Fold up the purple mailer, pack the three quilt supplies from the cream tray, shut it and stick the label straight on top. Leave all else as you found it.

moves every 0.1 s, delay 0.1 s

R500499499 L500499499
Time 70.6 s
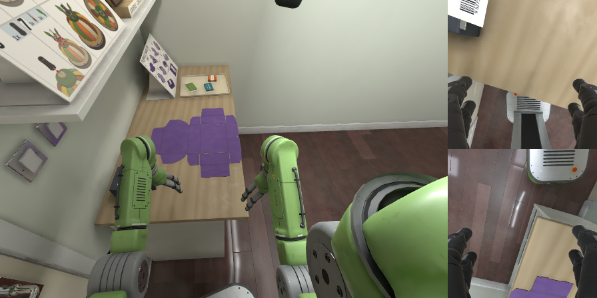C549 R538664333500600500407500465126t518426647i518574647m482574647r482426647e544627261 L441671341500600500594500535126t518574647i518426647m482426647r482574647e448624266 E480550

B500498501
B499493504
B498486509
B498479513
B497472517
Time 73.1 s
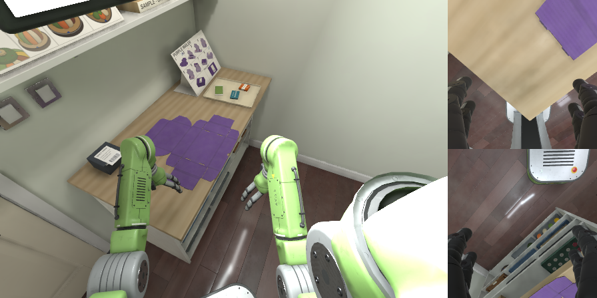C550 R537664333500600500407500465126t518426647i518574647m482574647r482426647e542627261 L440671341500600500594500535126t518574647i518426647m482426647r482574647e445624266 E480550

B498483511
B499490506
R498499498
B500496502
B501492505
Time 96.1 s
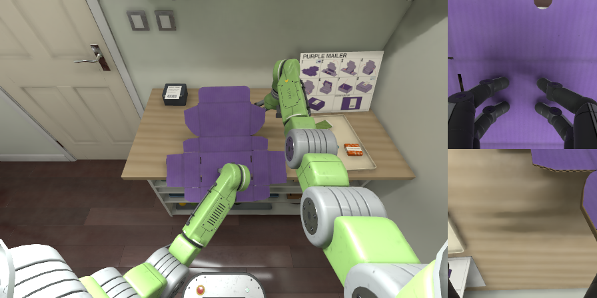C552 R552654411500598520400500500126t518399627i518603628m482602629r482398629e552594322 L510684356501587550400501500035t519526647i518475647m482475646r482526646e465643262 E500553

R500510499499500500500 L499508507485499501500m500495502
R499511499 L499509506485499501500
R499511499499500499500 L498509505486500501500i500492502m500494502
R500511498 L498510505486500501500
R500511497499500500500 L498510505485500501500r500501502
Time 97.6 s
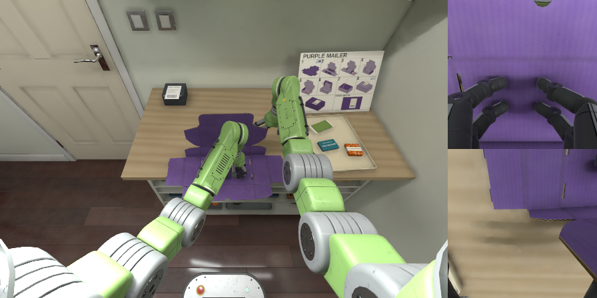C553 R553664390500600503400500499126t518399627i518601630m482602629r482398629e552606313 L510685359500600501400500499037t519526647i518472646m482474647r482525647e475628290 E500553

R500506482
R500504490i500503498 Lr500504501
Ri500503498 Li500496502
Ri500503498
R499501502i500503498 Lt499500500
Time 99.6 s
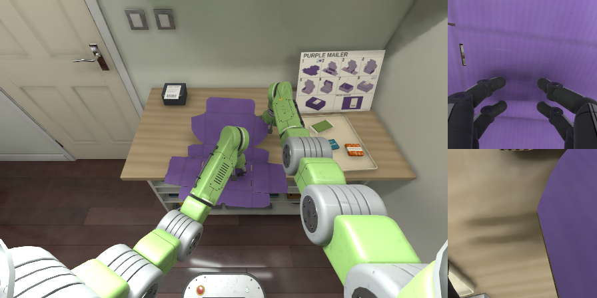C553 R554674406504599516404500527126t518399627i518602629m482602629r482398629e551599319 L510680358500598519400500499039t519526647i518471648m482471648r482529648e473632281 E500553

L499498502527500500500i500503499r500498499
L499499503528500500500
L499500503527500500500
L500500502522500500500
L500500500516500500500
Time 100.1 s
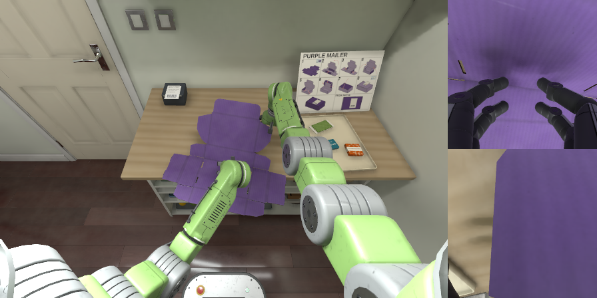C553 R554674407504599516404500527126t518399627i518602629m482602629r482398629e551599320 L510679362499578562400500499036t519526647i518474647m482473647r482526647e466642262 E500553

L500500499509500500500
hold
hold
R511498495 L500501497492500500500t500503500i500497500m500498500r500503500
R523497492 L502501495484500500500t500508500i500491500m500492500r500508500
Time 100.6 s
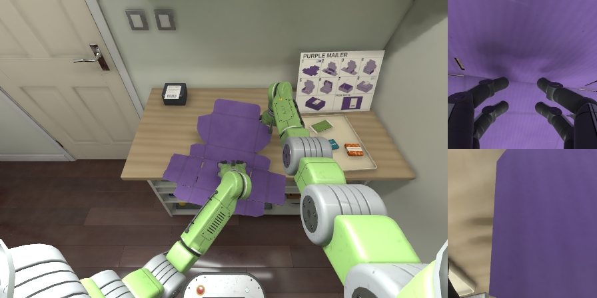C553 R555674407504599516404500527126t518399627i518602629m482602629r482398629e551599320 L510679362499572569400500499036t519526647i518474647m482473647r482526647e463644257 E500553

R529497492 L505500494481500500500t500513500i500486500m500487500r500513500
R529496495500501500500 L506501494481501500500t500516500i500483500m500483500r500517500
R528497498500502500500 L504501494481500500500t500517500i500482500m500482500r500518500
R527497500500502499500 L504501494481500499500t500518500i500482500m500482500r500519500
R522497500500502499500 L503502496481500499500t500513500i500486500m500486500r500514500
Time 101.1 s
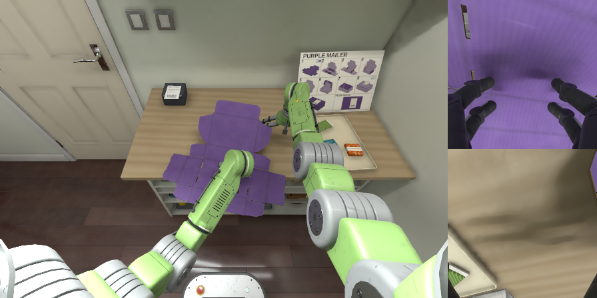C553 R570672405505599517404500529126t518399627i518602629m482602629r482398629e558602318 L512680358499591541400500499079t519548647i518453647m482453647r482547647e469639268 E500553

R515497500500502500500 L502503499481500500500m500492499
R507498499 L501505503480500500500
L501506506481500500500
L500505506485500500500
L499503506490500500500
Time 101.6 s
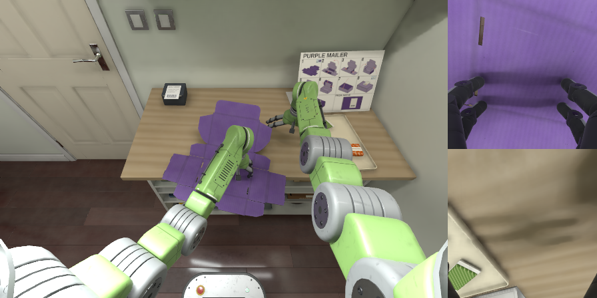C553 R576672405505599516405500531126t518399627i518602629m482602629r482398629e562598319 L514683358500600507400500499100t519558647i518442647m482442646r482558647e476630285 E500553

L498501511495500499500
L499500516
L499499519500500500500
L498499520
L499499520
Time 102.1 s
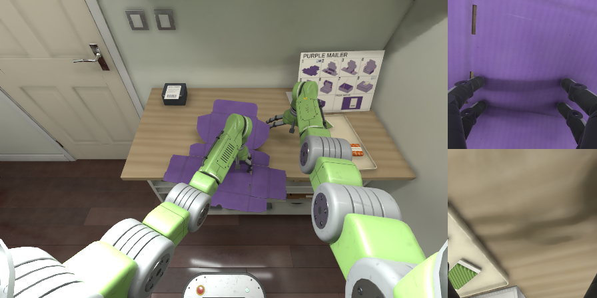C553 R576672406505599516405500531126t518399627i518602629m482602629r482398629e562599319 L514684367500600499400500500100t519558647i518442647m482442646r482558647e479621296 E500553

L499499520
L499499520
L498499517502500500500t499495500i500501500m500504501r500498500
L496497504507500500500t499489500i500507500m500510501r500493500
L493495490513500500500t500487500i500511500m500513501r500489500
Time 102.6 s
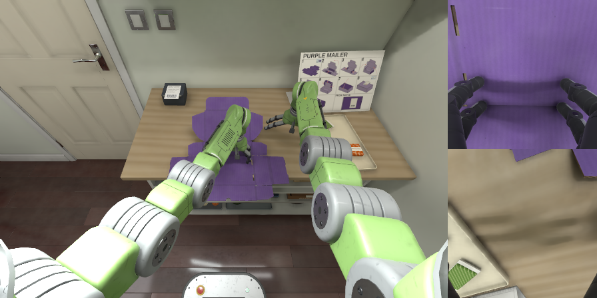C553 R576672405505599516405500531126t518399627i518602629m482602629r482398629e562599319 L513684377499600501400499500096t518555647i518442647m482444647r482557647e481610306 E500553

L491494482517500500500t500492500i500511500m500511500r500489500
L491493480520500500500i500511500m500511500r500489500
L492493480522500500500t500498500i500511500m500511500r500489500
L494494481523500500500t500496500i500511500m500511500r500488500
L496495482523500500500t500493500i500512500m500512500r500488500
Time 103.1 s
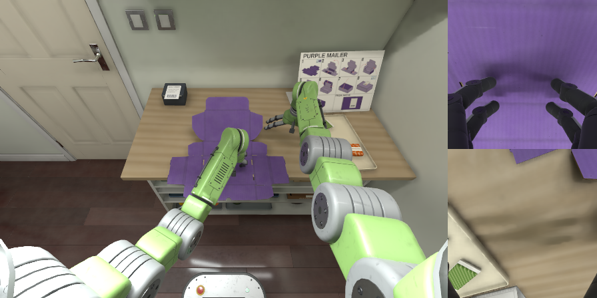C553 R576672405505599516405500531126t518399627i518602629m482602629r482398629e562599319 L510681370500593536400500500068t518544647i518460647m482462647r482540647e474632283 E500553

L496495482524500500500t500491500i500512500m500511500r500488500
L496495483523500500500t500488500i500506500m500506500r500495500
L497495485519500500500t500488500i500506500m500504500r500495500
L498497489513500500500t500495499i500510498m500510498r500490498
L498505494507500500500t500485495i500526491m500525491r500474491
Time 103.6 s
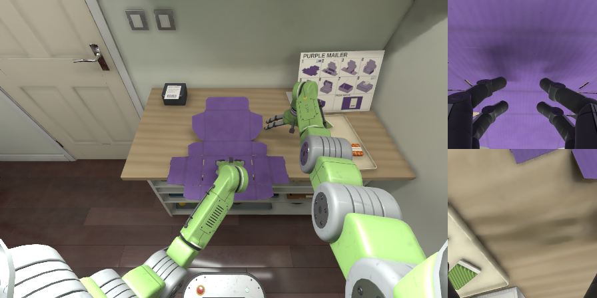C553 R576672406505599516405500531126t518399627i518602629m482602629r482398629e562598319 L508678363500574568400500500040t518528647i518472647m482473647r482528647e464643260 E500553

L499513498t500495499i500506499m500505499r500494499
L499516499t500501501i500492502m500491502r500508502
L499513499
L499511497t500505502i500489503
Lt501506502i500488503
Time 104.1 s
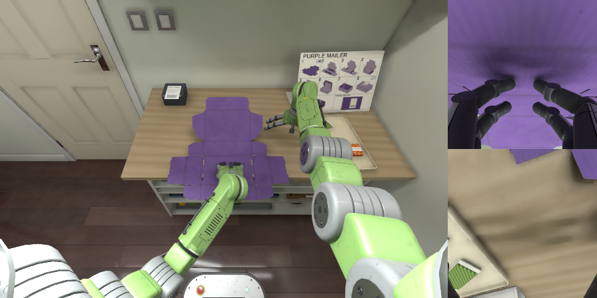C553 R576672406505599516405500531126t518399627i518602629m482602629r482398629e562598320 L508682363499570571400500499022t518521645i518483644m482476646r482524646e462644257 E500553

Lt501507502i500486503
Lt501508503i500484504
Li500483504
L498511498t502509503i500482504
R500500500 Lt502510503i500481504
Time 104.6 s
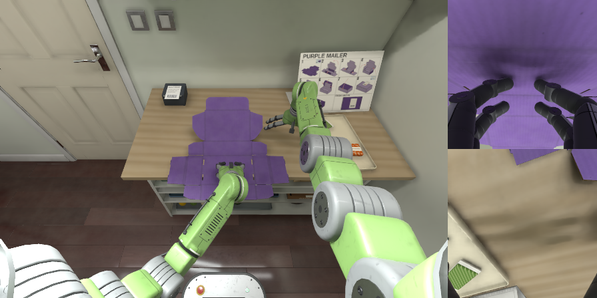C553 R576672406505599516405500531126t518399627i518602629m482602629r482398629e562598320 L508682363500570571400500499026t518522645i518480644m482474646r482526646e462644257 E500553

R500501501 Lt502510503i500482504
Lt502510503i500483504
Lt502511503i500483504
hold
Lt502512502i500484503
R498505501503501499500
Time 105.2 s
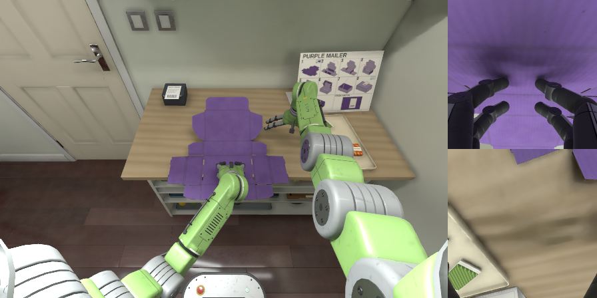C553 R576672406505599516405500531126t518399627i518602629m482602629r482398629e562597321 L509682363500570571400500500033t519524646i518474646m482474646r482526646e462644258 E500553

R497515501508503497500 Lt501512502
R489516499507503497500 Lt501512503
R479507500502501499500 Lt501512503
R474495501498498500500 Li500485503
R474488499496495501500
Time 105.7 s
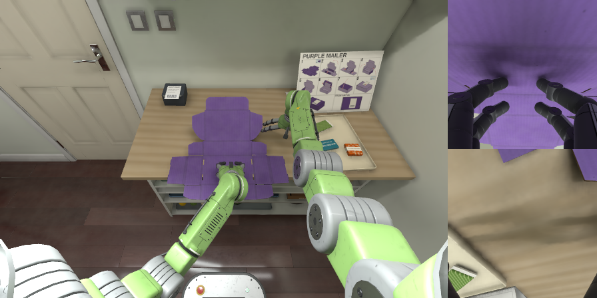C553 R571677407508597523406500533126t518399627i518602629m482602629r482398629e558607316 L508682363500570571400500500036t518526647i518473647m482474646r482526646e462644258 E500553

R475483498495491502500
R476481497494487502500i500506495 Li500487502
R476482498494484501500i500508493 Lt501507501
R477485498494483501500i500510492 Lt501504500i500489501
R481486494494486501500i500511490 Lt500493498i500505499m500506499r500495499
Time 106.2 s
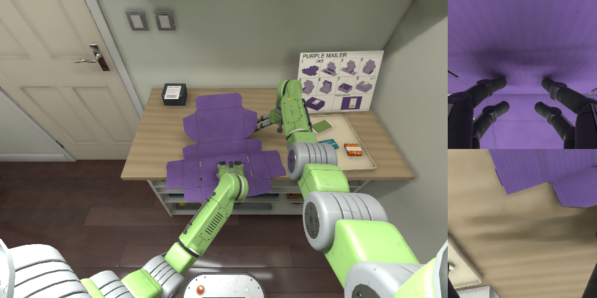C553 R560669406503599516401501515126t518399627i518595634m482602629r482398629e554602319 L508682364499570572400500499046t518533648i518471648m482474646r482526646e462644257 E500553

R485487487495490501500i500513489 Lt500483496i500517495m500515496r500485496
R490489479495494501500i500514487 Lt500472492i500531488m500527489r500472489
R495492473494498501500i500514487 Lt500469488i500541481m500533483r500467483
R497497470494499501500i500511489 Lt501483494i500524491m500515493r500485493
R498502470494500501500i500509491 Lt501513505i500478509m500481507r500519507
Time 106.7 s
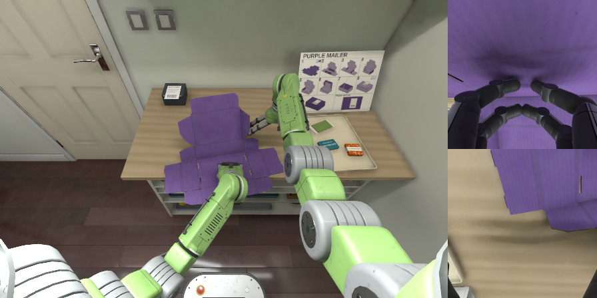C553 R554664397501600507400501499126t518399627i518602629m482602629r482398629e552604315 L508683363499570571400500499000t517512641i518497637m482494640r482505639e462644257 E500553

R500507470494500501500i500499500 Lt501520507i500474510m500479507r500521507
R500511472i500495504 Lt501523508
R499517476i500494506m500503498 Lt502522507i500480506
R499523480m500504497 Lt502520505i500482505
R498527486i500501498 Lt503519503i500483504
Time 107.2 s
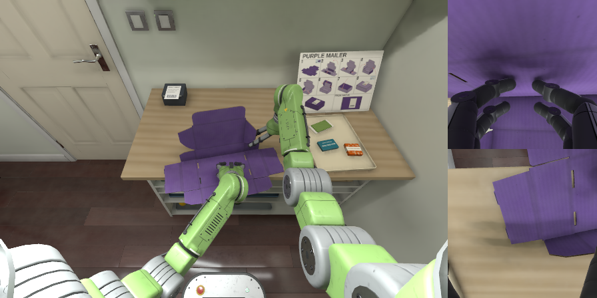C553 R554668383500600501400500500126t518399627i518601631m482600630r482398629e552614306 L508682363500570571400500500022t517521645i518482644m482475646r482525646e462644258 E500553

R497530492i500502497 Lt503518503i500485504
R497528494m500503497 Li500486503
R499520495m500501498 Lt503514502i500487503
R500512496m500499501
Lt503513502i500489503
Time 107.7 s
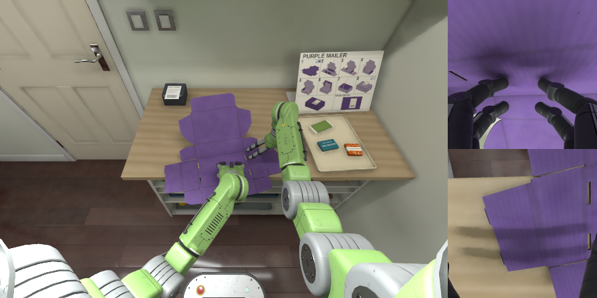C553 R554681378500600500400500499126t518399627i518598633m482603628r482398629e552621301 L509682363500570572400500500038t518527647i518474646m482474646r482526646e462644258 E500553

hold
Lt503511502
Lt502511502
Li500491502
Lt502510502
Li500492502
Lt502509502
Lt502508501i500493502
hold
Lt502507501
Li500494502
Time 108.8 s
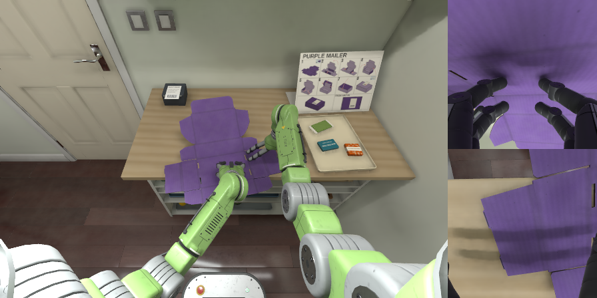C553 R554683378500600500400500499126t518399627i518598633m482603629r482398629e552621301 L509682364500570572400500500040t519528647i518472647m482474646r482526646e462644258 E500553

Lt501506502
Lt501505502
hold
R499491502 Lt501504501i500495501
R499477505 Li500496501
R502469508e501483508 Li500497501e499502499
R507469509 Lt501504501
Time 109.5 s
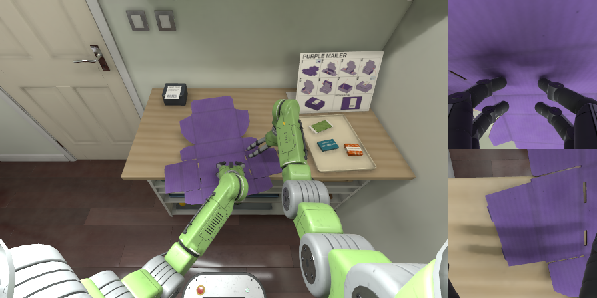C553 R554676379500600501400500499126t518399627i518598633m482603629r482398629e552620302 L509682364500570572400501500040t518527647i518471647m482474646r482526646e462644258 E500553

R513474510 Lt501503501i500498501
R519479514
R524485516 Li500499501
R526489518 Lt501502501
R532495518502500500500 Li500500501
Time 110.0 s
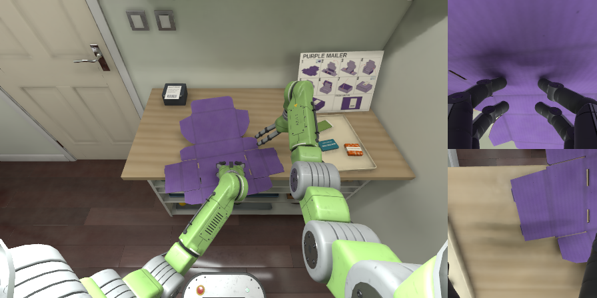C553 R564664386500600500400500499126t518399627i518598633m482603629r482398629e556609309 L509682364500570572400501500040t518527647i518472647m482474646r482526646e462645258 E500553

R538501516505500500500 Lt501503501i500499501m500499500r500502500
R535504501508500499500 L498504500491500501500t501509500i500492501m500493500r500507500
R523503481511500499500t500501500i500503496m500499500r500501500 L501490503479499501500t501517500i500485500m500488500r500512500
R510503462511500500500t500505504i500498499m500494503r500506503 L497485506472500501500t501522499i500478500m500485500r500515500
R500501449511500500500t500505504m500494503r500506503 L489487508470500500500t500510499i500486499
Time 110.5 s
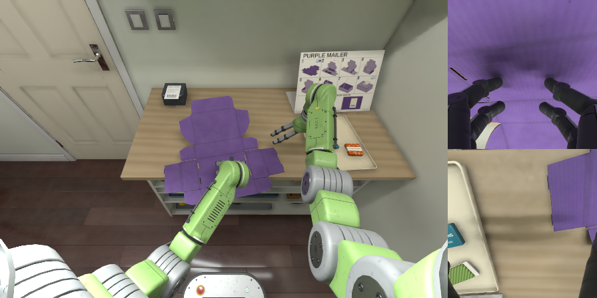C553 R580665385500599513400500499126t518399627i518598633m482601629r482400630e564612305 L509680363499583556400500499061t519540647i518462647m482466647r482534646e465642262 E500553

R492500443509500500500t500505504m500494503r500504502 L481496508470500499500t499501500i500497499
R488500443506500500500t500504503i500499499 L478501509470500499500t499496500i500503499
R486502445504500500500i500498501m500497502r500504502 L479503509473500500500
R485504447503500500500t500507504i500492506m500490506r500512507 L484502507479500500500i500502500
R483508449504500500500t500504503i500495503m500496503r500504503 L490501504488500500500
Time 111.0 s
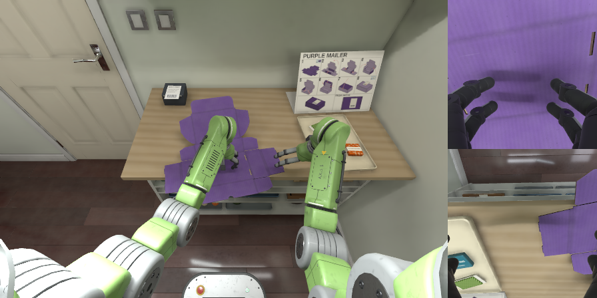C553 R576665357500596527400500499126t518406633i518594634m482592635r482409635e559631273 L499680367499600507400500499071t518544646i518456646m482458646r482543646e471629289 E500553

R481514451507500500500t500502503i500496503m500498502 L496499501495500500500
R478521455509500500500t500501502
R475528459511500501500t500501501i500494504m500494503r500505503
R477528467511500501500t500502501i500499500m500499500r500499500
R481522476510500500500m500501499r500499499 L499500499
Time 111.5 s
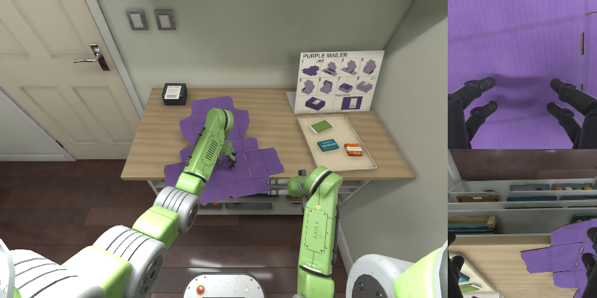C553 R565676334500591542400500499126t518411637i518586639m482586639r482414639e550639239 L498680368500600499400500499071t518543646i518457646m482458646r482543646e472624296 E500553

R488513486506500500500
R495505494r500499499
Ri500501500
hold
hold
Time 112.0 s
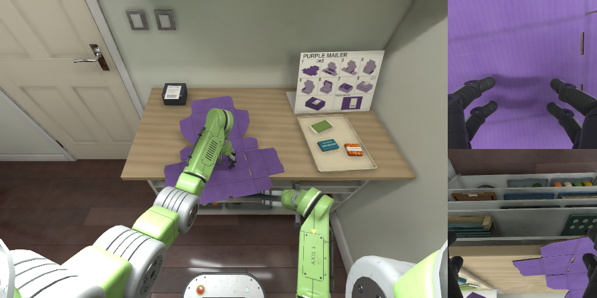C553 R561681330500587548400500499126t518412637i518588637m482588637r482412637e548639224 L498680368499600499400499499071t518543646i518457646m482458646r482543646e471624296 E500553

hold
hold
R499499498
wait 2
R501498500t500499499i500501499m500502499r500499499 Lm500499500
R509488505496500500500t500493494i500507495m500508495r500493495 L500500497500498499500t500506500i500494500m500493500r500506500
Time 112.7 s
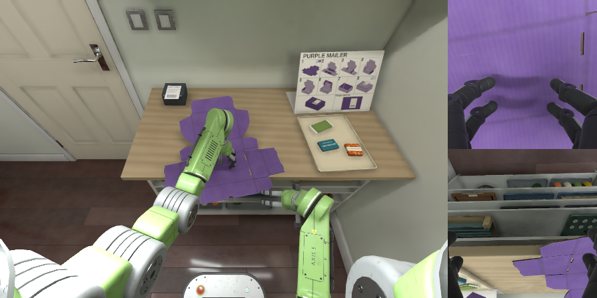C553 R561680329500587548400500499126t518412637i518589638m482588637r482412637e547639224 L498680368499600500400499499071t518543646i518457646m482458646r482543646e471624296 E500553

R516477511491500500500t500488490i500514491m500514491r500486491 L500501495500495499500t500511500i500489500m500488500r500512500
R519473514489500500500 L501501494500494500500t500516500i500484500m500484500r500516500
R519473516490500500500t500494495 L501501495501495500500t500517500i500482500m500483500r500518500
R517476520491500500500r500497498 L501502495501495500500t500513501i500485500m500486500r500514500
R514480524492500500500 L501503494500495500500t500509500
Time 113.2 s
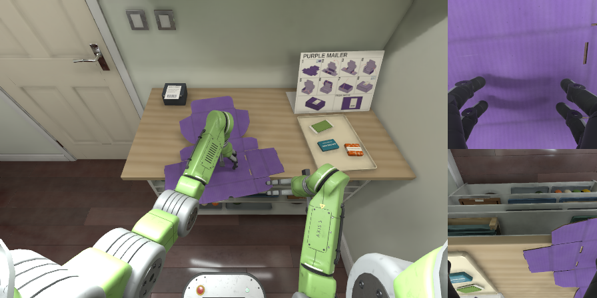C553 R569670335500593536400500499126t518400627i518602629m482601630r482399630e551638242 L498681366500600500400500492104t519560647i518441647m482441647r482559647e471626294 E500553

R511484528494500500500 L501503495500496500500i500497500
R509488532495500500500 L500504495500497500500t500501500m500499500r500501500
R508490534495500500500 L500504496500497500500t500499500
R508489534496500499500 L500505496500497500500t500499500
R507489533497500499500 L500505496500497500500
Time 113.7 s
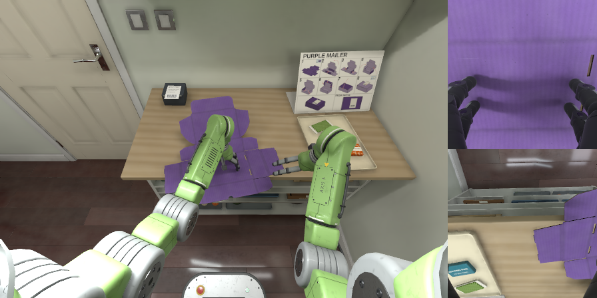C553 R575663351499597525400499499126t518400627i518602629m482601629r482397628e557632267 L499683364500600500401500484120t519569647i518432647m482432647r482568647e471627292 E500553

R507490533497500500500 L500505496500497500500
R506490533497500500500 L500504497
R504489534497500500500 L500503497
R502489534497500499500 L500503495499502500500
R500489535497500499500 L500503493499505500500
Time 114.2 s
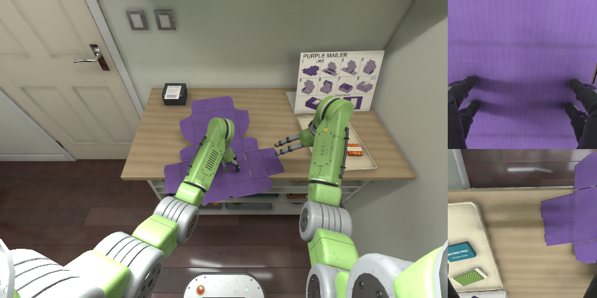C553 R579658370499598517400499499126t518400627i518602629m482601629r482397628e562622288 L499685363500600501402500480120t518568647i518432647m482432647r482568647e471629291 E500553

R498489534497501500500 L500503492500506500500
R497488534497500500500 L500503491500507500500
R498488534498500500500 L499503491499507500500
R498489533498500500500 L499503491499506500500
R497491527498500499500 L499503491499506500500
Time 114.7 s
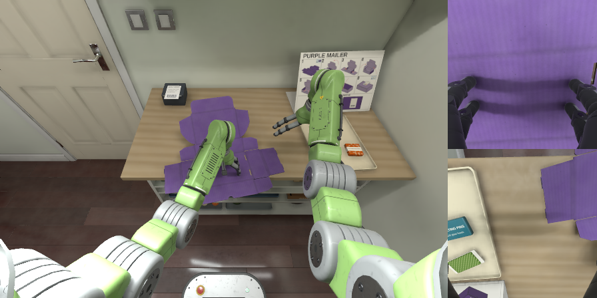C553 R579652389499600510400499499126t518400627i518602629m482601629r482397628e564606308 L500685360500600500400500491121t518568646i518431646m482432647r482569646e470630288 E500553

R497493519 L499503492500507500500r500498500
R498496509501500500500 L499503494t501499500
R499498502 Li500502500
hold
hold
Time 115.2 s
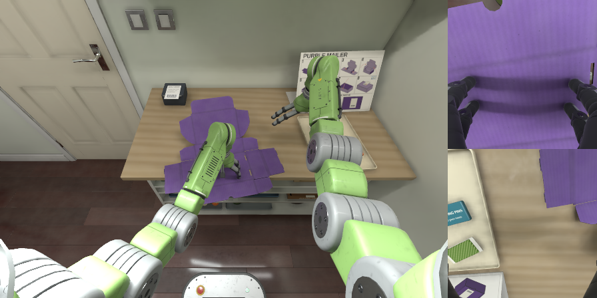C553 R578649398499600507400499499126t518400627i518602629m482601629r482397628e565595317 L500685358500600501400500499121t519568646i518431646m482432647r482568646e470631286 E500553

R498512500504501497500 L499503497i500502501
R498524502508501495500 Lm500501500
R497530503510501495500 Lr500499501
R498528504511501495500 Lt500498501i500502501
R498529504511501494500 Lr500500501
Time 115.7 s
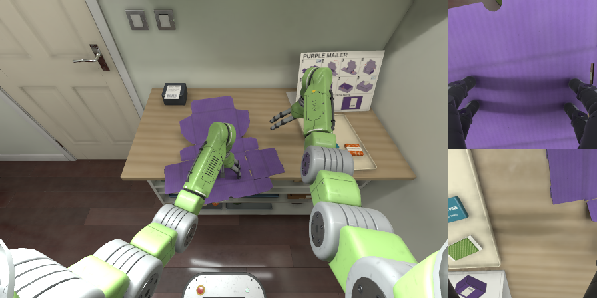C553 R578658400505599516400505501126t518400627i518603629m482601629r482397628e563604313 L500685358500600501400500499121t519568646i518432646m482432646r482568646e470631286 E500553

R498529504510501494500 L499503497499500500500
R497530503510501495500 L499503497499497500500
R498529502509501496500 L500503498499493500500i500502501
R499529500507501497500 L501503498500491500500
R499528500505501497500 L501503499500490500500t500499500
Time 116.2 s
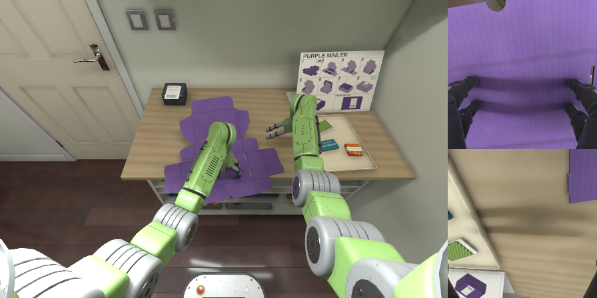C553 R578674403514593533401514505126t518400627i518602629m482601629r482397628e559618305 L500685358500600500400500495120t519568647i518432647m482432646r482569647e471631287 E500553

R499524499503500498500 L501503499500490500500
R499517498 L501503499500491500500r500498500
R501508495 L500503499499494500500
R502502491
R503500487 L499503498500502500500i500502500
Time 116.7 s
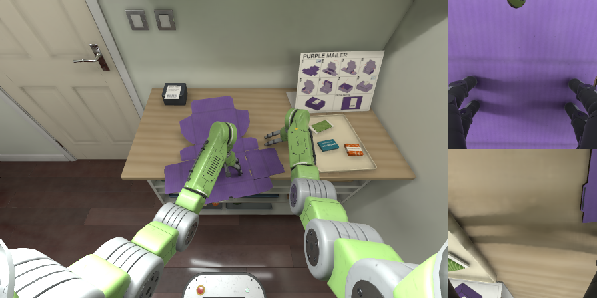C553 R578684402517591537401516506126t518400627i518603628m482601629r482397628e558622302 L501685358500600500402500480120t518568646i518432647m482432646r482569646e471630287 E500553

R505500486 L498503497500505500500
R506500485i500498501 L498503498500506500500r500497501
R506500485 L497503498500507500500
R506500485 L497503498500507500500t499499501m500500501
R507501485 L497503498500507500500
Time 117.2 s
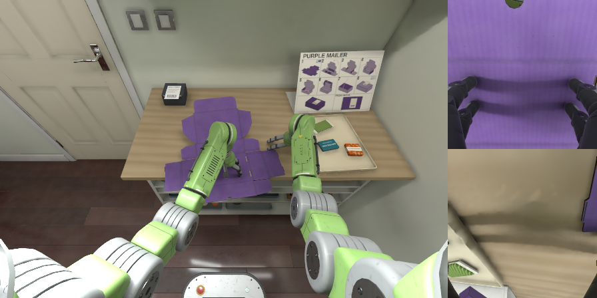C553 R581684395516591538401515506126t518400627i518602629m482601629r482397628e559627295 L501685358500600500401500488119t519568646i518432646m482432646r482568646e471630287 E500553

R506501485 L497503498500507500500
R506501486 L497504498500507500500t499500500
R504501491 Li500501501m500501500r500499500
R501498497i500501499 Lt499501500
R500487503 Lt500501500
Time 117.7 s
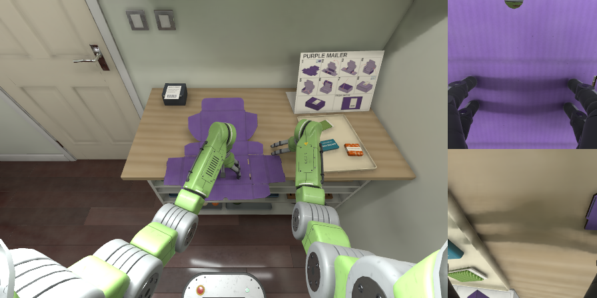C553 R584684389516591538401515506126t518400627i518601629m482601629r482397628e560631290 L500685358500600500400500499118t518567647i518432646m482431647r482567647e470631287 E500553

R499474508498499500500
R498466511496499502500 Lr500500501
R497465511494499503500 Lt500501499r500500501
R495467511492499504500 Li500500501r500501500
R493467513491499504500 Li500499500
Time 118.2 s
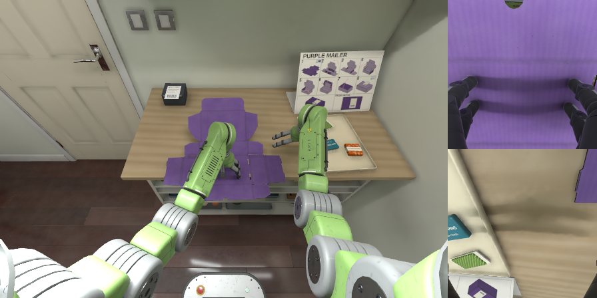C553 R584672393514593533401513504126t518400627i518601630m482601629r482397628e561624297 L500685358500600500400500499119t518568647i518433647m482432647r482567647e470631287 E500553

R493467513490499505500
R493467513490499505500
R494467512490499505500
R494468511491499505500
R495474509493499504500
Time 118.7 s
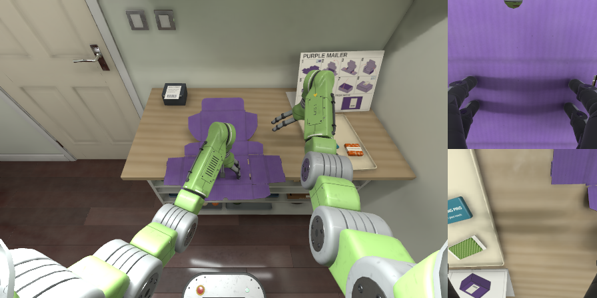C553 R580655399505599516400505501126t518400627i518601630m482601629r482398628e564603314 L500685358500600500400500499120t518568646i518432647m482432647r482568647e470631287 E500553

R496481506495499503500 Li500500499
R497489502497500502500
hold
R499499499 Li500499500
Lr500501499
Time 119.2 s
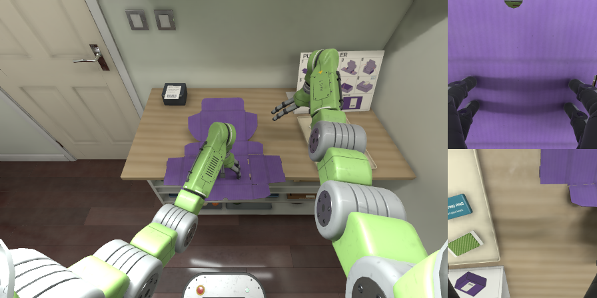C553 R578646402499600507400499500126t518400627i518601630m482601629r482398628e565589321 L500685358500600501400500499120t518568646i518432646m482432647r482568647e470631286 E500553

hold
R499500500500499500500
R497500504500498500500 L499504499t500500501m500501500r500501500
R496499507500497500500 L500506498501500500500
R496499505 L499506497507500500500t500499501
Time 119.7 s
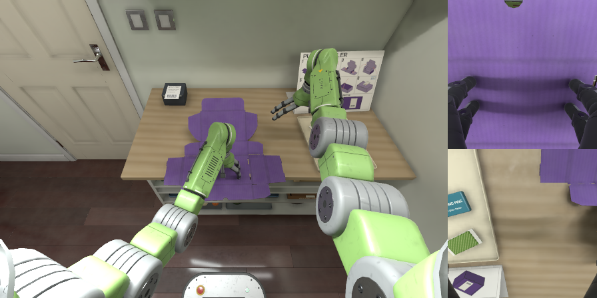C553 R578646404499600507400499498126t518400627i518601630m482601629r482398628e565587323 L500685358500600501400500499121t518569646i518432646m482432647r482569646e470631287 E500553

L498506495514501501500i500500501
L498506495518500501500r500499501
L498507495518500500500t500497501i500501501
L498507495518500501500
L499507495519500501500r500499500
